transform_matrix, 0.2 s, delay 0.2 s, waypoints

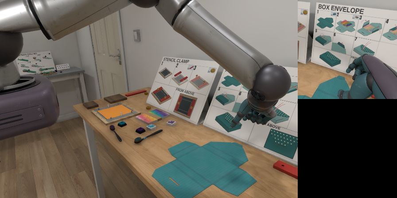R 636 -203 132, 0 54 -84, 100 1 0, 30, tips 15 16 125, 15 78 126, 6 44 75, -9 40 66, -21 39 60. Base. Camera 91 -534 419, 51 80 -32, 83 -56 -8
matrix: -0.008 1.000 -0.001 0.636 0.839 0.007 0.544 -0.203 0.544 0.004 -0.839 0.132; gripper: 0.030; thumb: 0.015 0.016 0.125; index: 0.015 0.078 0.126; middle: 0.006 0.044 0.075; ring: -0.009 0.040 0.066; little: -0.021 0.039 0.060
base: 0.000 0.000 0.000

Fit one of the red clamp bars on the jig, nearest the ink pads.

matrix: -0.001 1.000 0.012 0.635 0.843 -0.006 0.537 -0.203 0.537 0.011 -0.843 0.132; gripper: 0.029; thumb: 0.015 0.015 0.125; middle: 0.006 0.044 0.074; ring: -0.010 0.040 0.065; little: -0.021 0.039 0.059
base: 0.008 -0.116 -0.002
